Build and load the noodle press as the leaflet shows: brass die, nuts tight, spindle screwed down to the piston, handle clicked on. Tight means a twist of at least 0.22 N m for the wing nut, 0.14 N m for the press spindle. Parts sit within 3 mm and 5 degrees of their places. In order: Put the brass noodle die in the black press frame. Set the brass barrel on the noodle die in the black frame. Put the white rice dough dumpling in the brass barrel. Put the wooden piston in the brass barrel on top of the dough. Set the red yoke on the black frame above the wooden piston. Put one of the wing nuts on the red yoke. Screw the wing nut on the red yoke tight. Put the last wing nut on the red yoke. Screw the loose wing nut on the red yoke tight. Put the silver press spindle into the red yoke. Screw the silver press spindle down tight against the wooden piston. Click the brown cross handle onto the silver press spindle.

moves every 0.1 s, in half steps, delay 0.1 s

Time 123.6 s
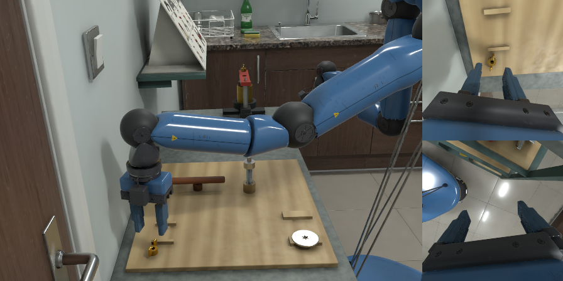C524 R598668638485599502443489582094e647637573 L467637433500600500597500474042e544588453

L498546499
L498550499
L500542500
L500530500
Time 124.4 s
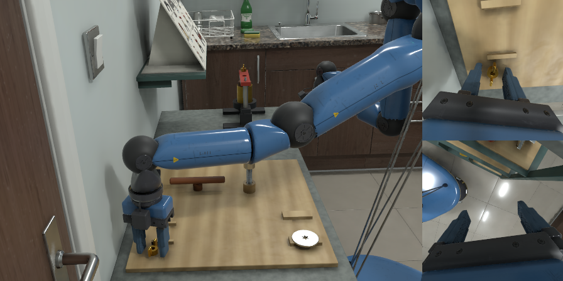C524 R598668638485599502443489582094e647637573 L467651433500600500597500474042e544587453

hold
hold
hold
hold
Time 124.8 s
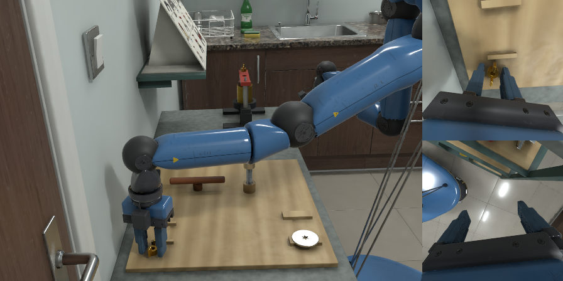C524 R598668638485599502443489582094e647637573 L467651433500600500597500474026e544587453

hold
L500496500
L502478501
L500458500
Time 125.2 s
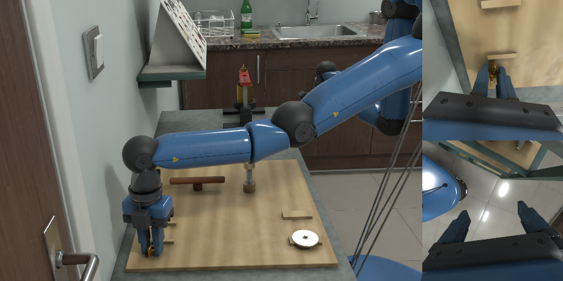C524 R598668638485599502443489582094e647637573 L467650433500600500597500474020e544587453

L500448500
L502448501
L502466501
hold
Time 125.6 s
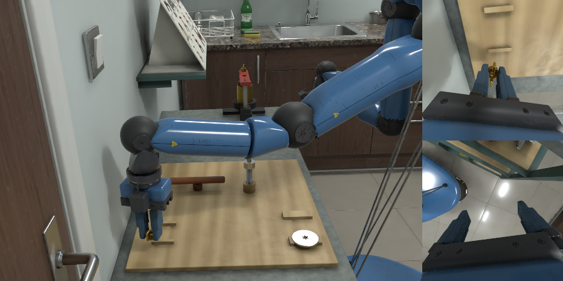C524 R598668638485599502443489582094e647637573 L467640433500600500597500474020e544588453

hold
hold
L501498498
R500494500 L501494498
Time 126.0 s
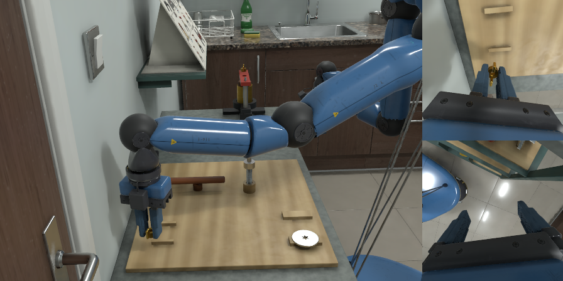C524 R598668638485599502443489582094e647637573 L467640433500600500597500474020e544587453

R500486500e500488500 L500486500e500488500
R500478500e501476498 L500478500e500476500
R500472500e501466498 L500470500e502468501
R503464499e501462498 L502462501e502464501
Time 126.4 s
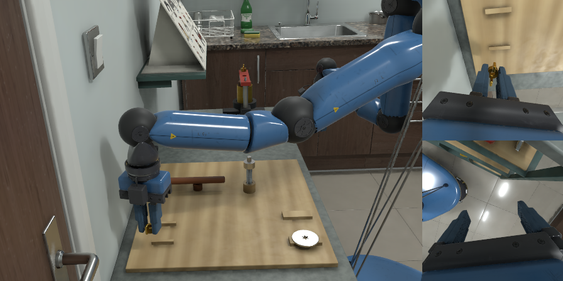C524 R598664638485599502443489582094e647635574 L467636433500600500597500474020e544585453

R503454499e500460500 L502454501e500460500
R500448500e498460503 L500448500e500458500
R500454500e498460503 L500452500e500460500
R500460500e500460500 L500458500e500460500
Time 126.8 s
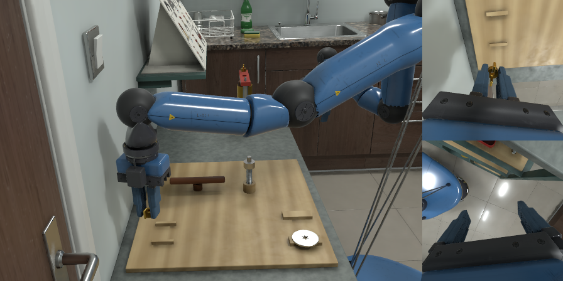C524 R598654638485599502443489582094e647626574 L467625433500600500597500474020e544576453

R500462500e500460500 L500462500e500462500
R500460500e500460500 L500460500e500462500
R500460500e500460500 L500462500e500462500
R500460500e500460500 L500460500e500462500
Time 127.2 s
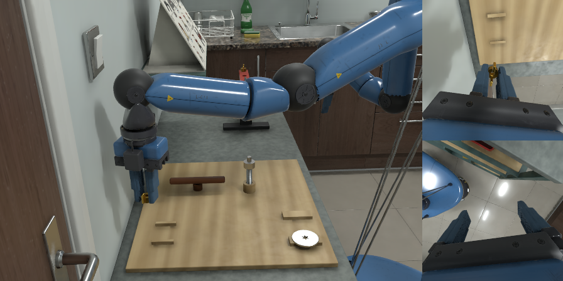C524 R598645638485599502443489582094e647617574 L467617433500600500597500474020e544567453

R500462500e500460500 L500460500e500462500
R500462500e500460500 L502460501e502462501
R502460501e500460500 L503458499e500462500
R502460501e500460500 L501460498e500462500
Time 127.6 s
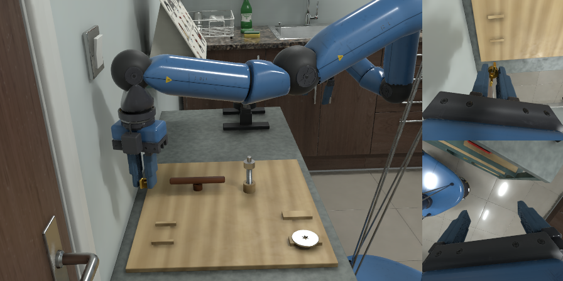C524 R598636638485599502443489582094e647609574 L467608433500600500597500474020e544559453

R500460500e500460500 L500462500e500460500
R500458500e500460500 L500458500e500460500
R500460500e501460498 L500458500e500460500
R501464498e501460498 L500462500e500460500
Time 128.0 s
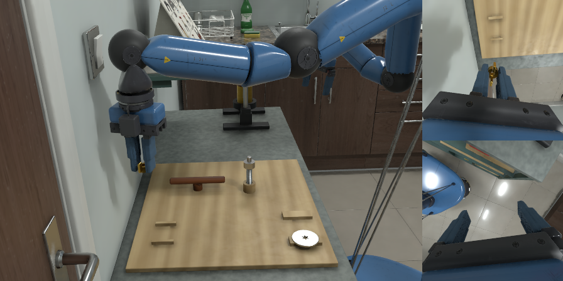C524 R598627638485599502443489582094e647600574 L467599433500600500597500474020e544550453

R501462498e501460498 L500460500e500462500
R500458500e500460500 L500458500e500462500
R500458500e499460502 L500458500e500462500
R500464500e500460500 L500462500e500462500
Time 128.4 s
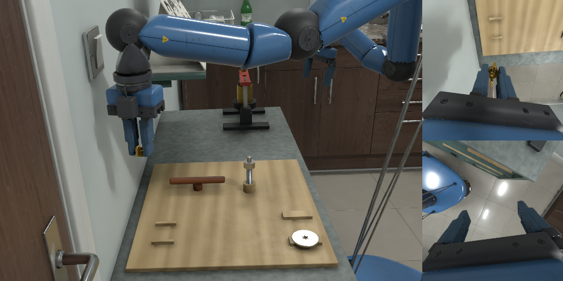C524 R598619638485599502443489582094e647591574 L467591433500600500597500474020e544541453

R502462501e500460500 L500462500e500462500
R502460501e500460500 L502460501e502462501
R500460500e500460500 L502460501e502462501
R500460500e500460500 L500460500e500460500
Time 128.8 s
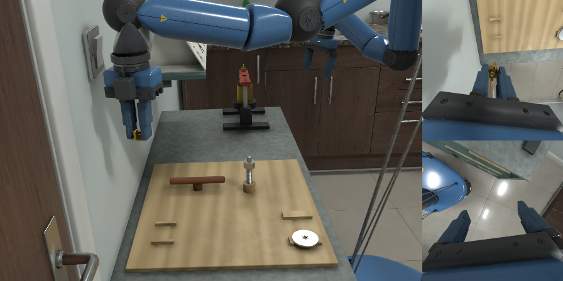C524 R598610638485599502443489582094e647583574 L467582433500600500597500474020e544533453

R500462500e500460500 L500460500e500460500
R500464500e501460498 L500464500e500462500
R500472500e502460497 L500472500e502464501
R500480500e502470497 L501480498e502472501
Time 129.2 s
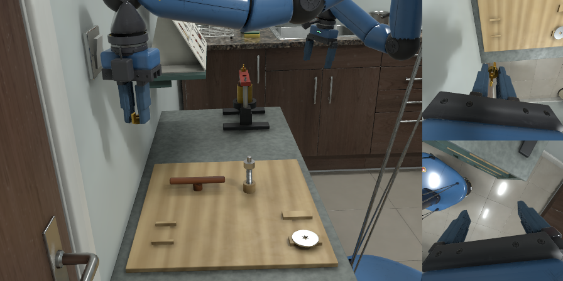C524 R598602638485599502443489582094e647574574 L467574433500600500597500474020e544524453

R501488498e501484498 L503488499e502486501
L500494500
hold
hold
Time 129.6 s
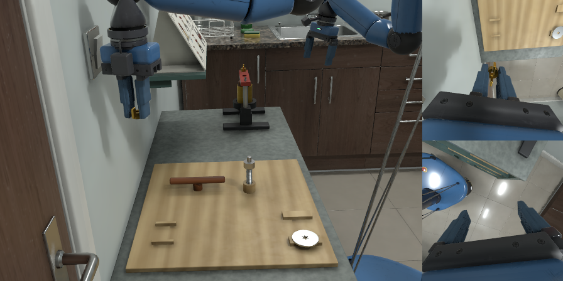C524 R598600637485599502443489582094e647569573 L467572433500600500597500474020e544520453

R501498503
hold
B501498500
B502488500
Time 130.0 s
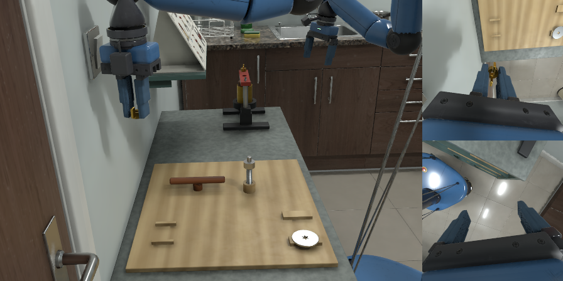C524 R598600638485599502443489582094e647570573 L467572433500600500597500474020e544520453

B505475501
B508462501
B510451501
B511444501
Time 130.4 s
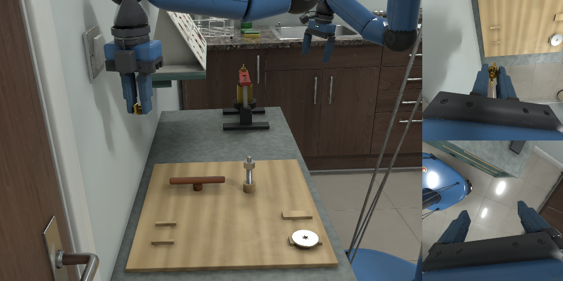C524 R597599649485599503443489581094e647570583 L467573443500600501597500474020e544520462

R500504510 B512442501
B512444501
B511449501
B509458501
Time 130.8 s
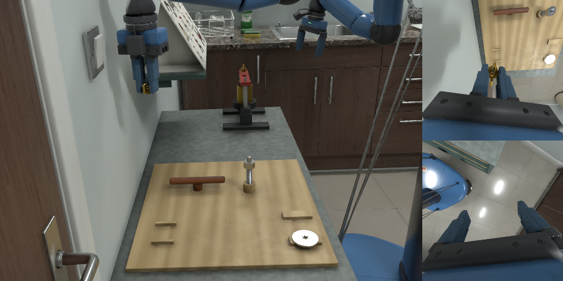C524 R597601677485599502443490581094e647570609 L467572472500600499597500474020e544520488

B506470501
B503483501
hold
hold
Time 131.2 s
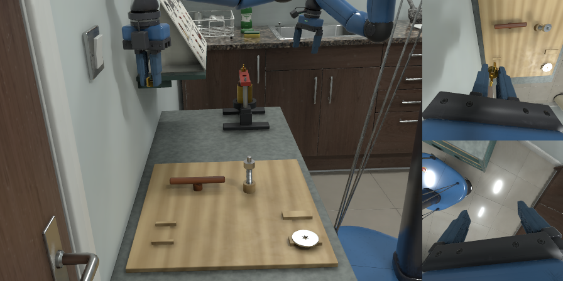C524 R596601688485599501442490581094e646570623 L467572483500600500597500475020e544520502

hold
hold
hold
hold
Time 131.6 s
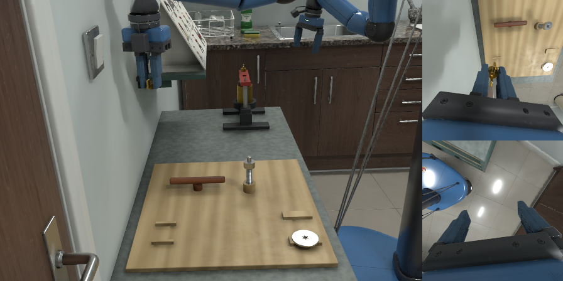C524 R596600686485599502442489581094e647570623 L467572480500600501597500475020e544520501

hold
hold
L502500497
hold
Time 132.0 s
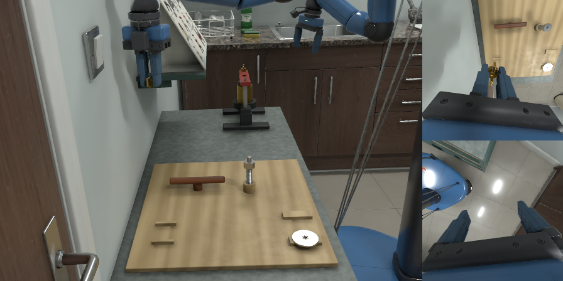C524 R596600688485599502443490581094e647570623 L467572482500600500597500475020e544520502

L504502505502498501500
L515502525499496504500
L529506549500492507500
L544512567500488510500
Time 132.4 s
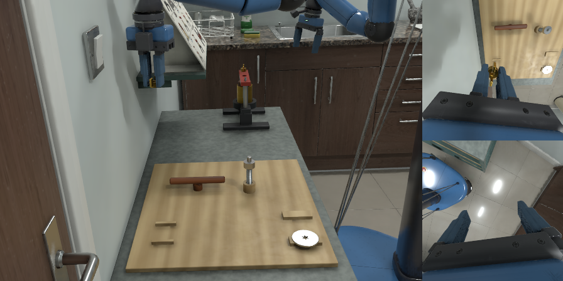C524 R596600687485599502443489581094e647570623 L469573485497600500597503477020e546524503

L554514576501486513500
L558516582501484513500
L558516582502482511500
L557516583502482511500
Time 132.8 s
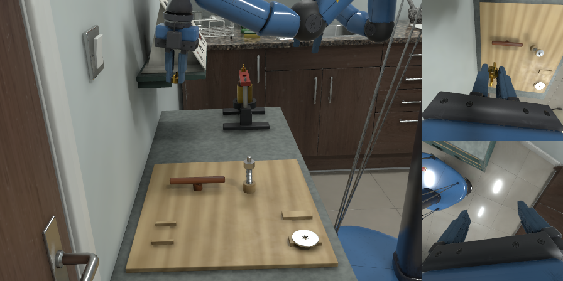C524 R596600687485599502443489581094e647570623 L481576502487599500599512488020e560544512

L554514586502482511500
L552512590503482509500
L550512593505482506500
L547510594508482506500
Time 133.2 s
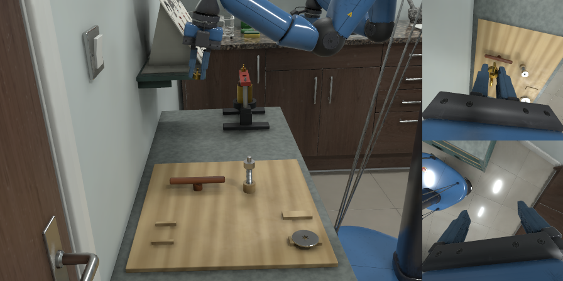C524 R596600687485599502443489581094e647570623 L493579521479598499598521502020e575556521

L542508595507482505500
L539510595508484503500
L536510598507484500500
L535510600508484498500
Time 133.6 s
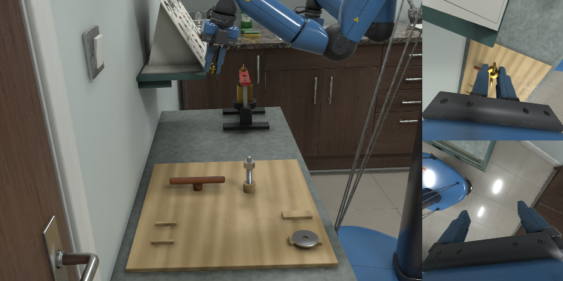C524 R596600687485599502443489581094e647570623 L502581542476597501596523516020e585561528

L534510599508484496500
L532512598507484493500
L531516599506484492500
L534520599504484491500
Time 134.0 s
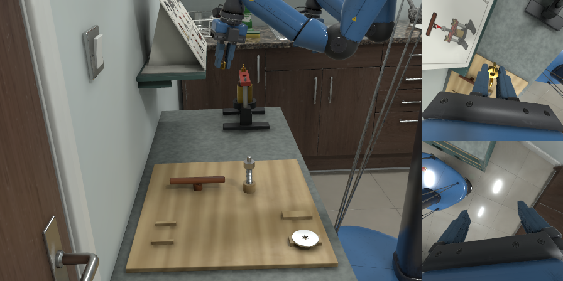C524 R596600687485599502443489581094e647570623 L510584564480598503594519529020e588562535

L533522596502484490500
L534526594501484488500
L535530593501486488500
L537534591499486487500
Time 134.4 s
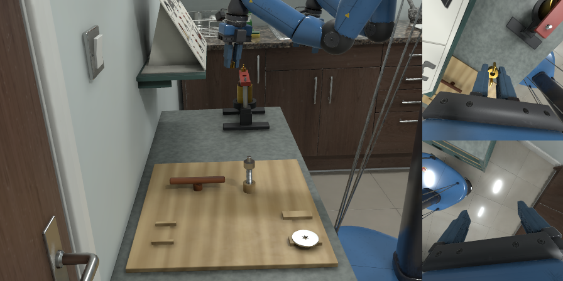C524 R596600687485599502443489581094e647570623 L517589585487599502591511541020e588560543

L537536591499486487500
L538538589500486490500
L538538582500488490500
L533532572500490493500
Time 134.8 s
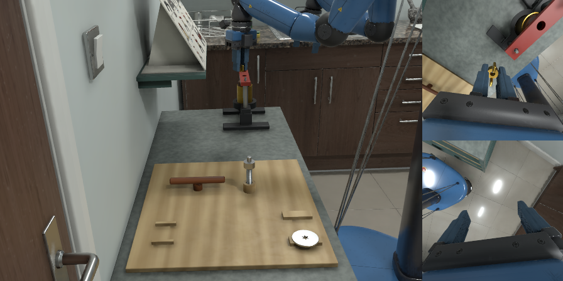C524 R596600687485599502443489581094e647570623 L526598605496600499586504550020e587557553

L526524554502492494500
L516516533
L507508517503498499500
hold
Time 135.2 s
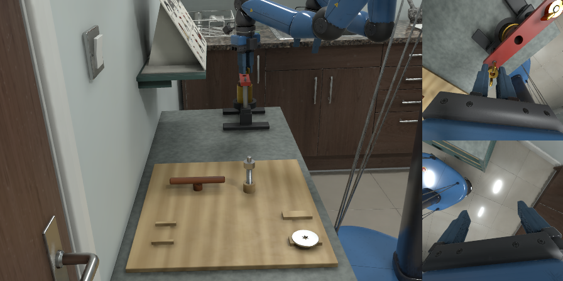C524 R596600687485599502443489581094e647570623 L530603615500600500584500554020e586554559

hold
hold
hold
L498510503
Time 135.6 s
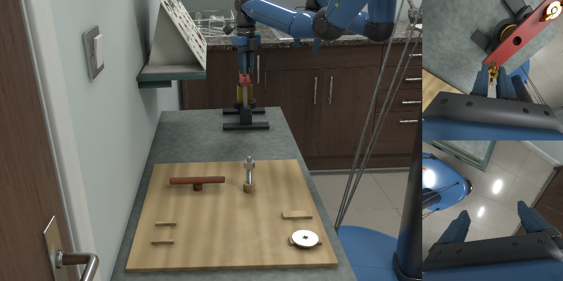C524 R596600687485599502443489581094e647570623 L531603615500600500584500555020e587554559

L497520505
L498518503
L498514499
L498512499
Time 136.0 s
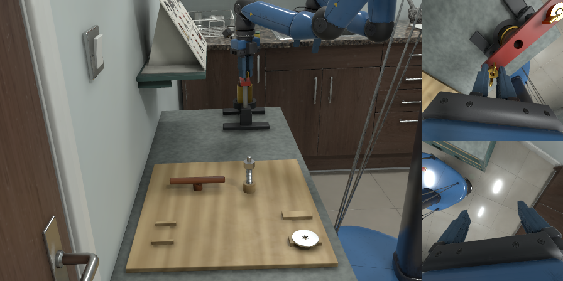C524 R596600687485599502443489581094e647570623 L530607616500600500584500555020e586553559

L500510500
L500504500
L500502500
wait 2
L500502500500546500500
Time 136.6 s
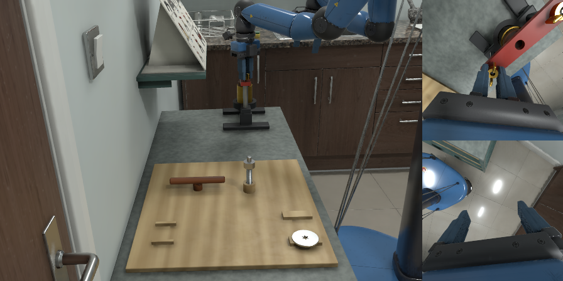C524 R596600687485599502443489581094e647570623 L530608616500600500584500555020e586553559

L500502500500592500500
L500502500500608500500
L500502500500610500500
L500502500500610500500
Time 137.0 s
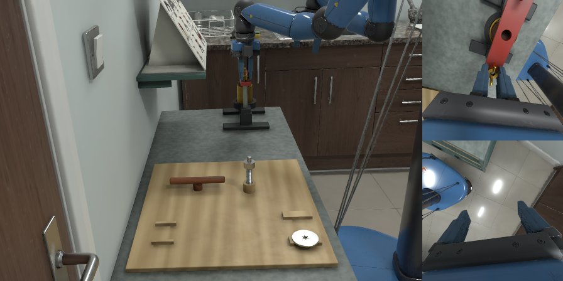C524 R596600687485599502443489581094e647570623 L530608616500600500600500504020e586553559

L500502500500610500500
L500502500500610500500
L500502500500610500500
L500502500500610500500
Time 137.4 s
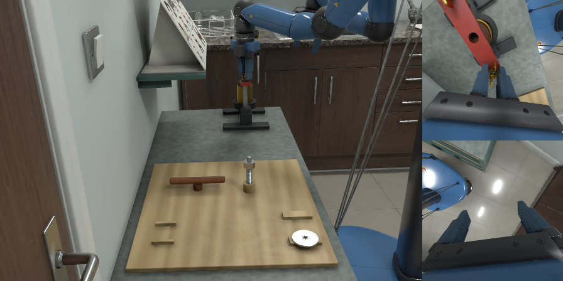C524 R596600687485599502443489581094e647570623 L530608616500600500571500429020e586553559

L500502500500610500500
L500502500500612500500
L500502500500612500500
L500502500500610500500
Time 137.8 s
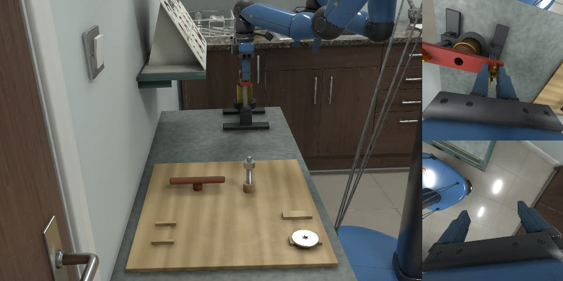C524 R596600687485599502443489581094e647570623 L530608616500600500495500400020e586553559

L500502500500610500500
L501502498500610500500
L501502498500610500500
L501502498500610500500
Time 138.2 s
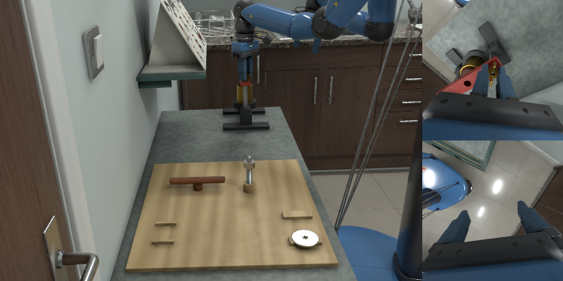C524 R596600687485599502443489581094e647570623 L530608616500600500423500436020e586553559

L501502498500610500500
L501502498500610500500
L500502500500608500500
L500502500500608500500
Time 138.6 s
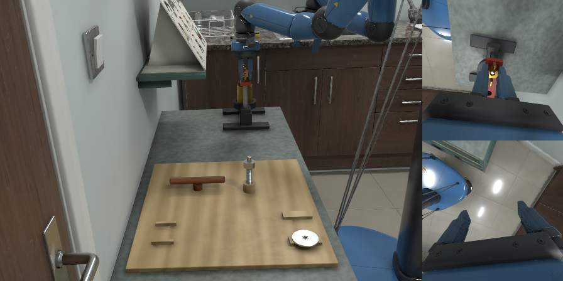C524 R596600687485599502443489581094e647570623 L530608616500600500401500514020e586553559

L498502499500610500500
L498502499500610500500
L498502499500610500500
L498502499500608500500
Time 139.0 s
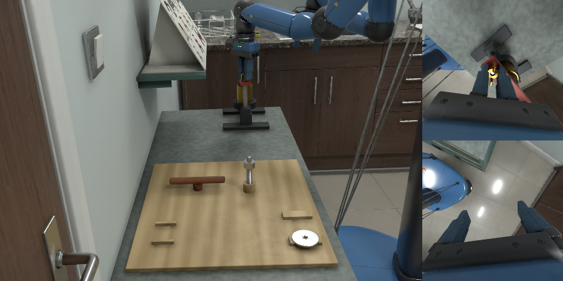C524 R597600687485599502443489581094e647570623 L530608616500600500444500583020e586553559

L498502499500608500500
L498502499500610500500
L498502499500604500531
L500502500500572500500
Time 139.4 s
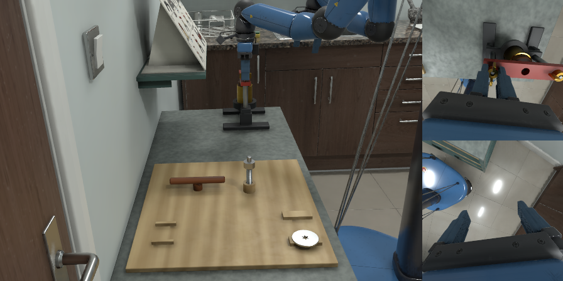C524 R597600687485599502443489581094e647570623 L530608616500600500523500597020e586553559

L500502500500536500500
L500502500500514500500
L500502500500504500500
hold
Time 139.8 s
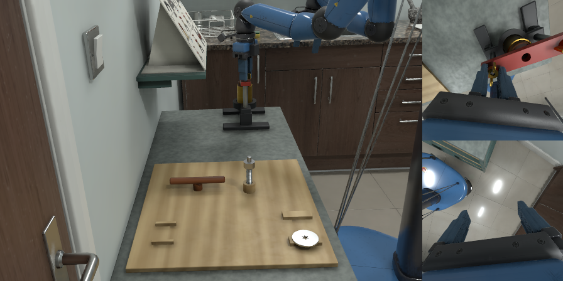C524 R596600687485599502443489581094e647570623 L530609616500600500556500583029e586553559

hold
hold
hold
L500500500500454500500
L500500500500408500500
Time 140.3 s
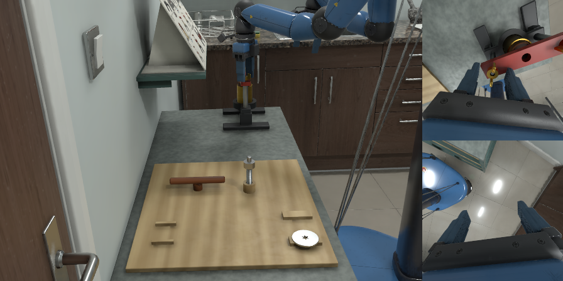C524 R596600687485599502443489581094e647570623 L530609616500600500556500583051e586553559

L500498500500392500500
L500498500500392500500
L501500498500392500500
L501500498500390500500
